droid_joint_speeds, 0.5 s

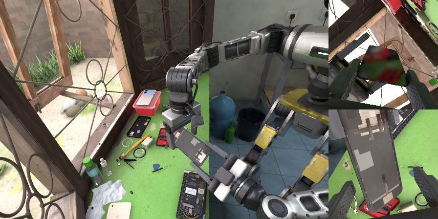R joints 85 20 -74 58 -101 99 -58, 577 -154 177, 0 1 -100, 100 6 0, 86. L joints 55 10 -53 49 138 -58 -56, 571 -73 166, 7 -100 0, 78 5 -63, 66. Torso joints 367. Camera 807 162 586, -39 -71 -59, -83 54 -10

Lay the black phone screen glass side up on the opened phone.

[-0.01, 0.03, 0.03, 0.01, 0.03, -0.02, -0.01, 0.22, 0.02, 0.01, -0.03, 0.00, 0.04, 0.01, 2.04, 0.45, -0.002]
